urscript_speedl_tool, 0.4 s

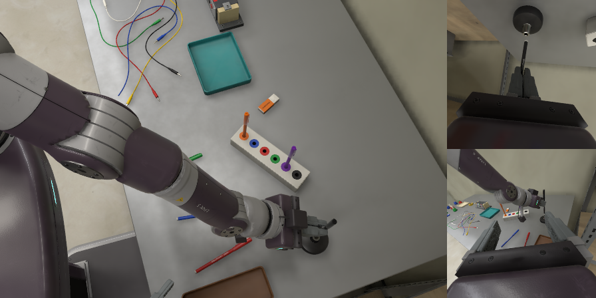R -52 656 -3, 59 18 79, 79 5 -61, 94. L 187 770 147, 82 58 0, 1 -1 100, 7. Camera 1721, 0 92 38, 100 0 0

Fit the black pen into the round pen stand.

speedl(in_tool([0.000, 0.000, 0.000, 0.00, 0.00, 0.00]), a=5) # right
rq_move(0) # right
speedl(in_tool([0.013, -0.005, 0.012, 0.00, 0.00, 0.00]), a=5) # left
rq_move(255) # left
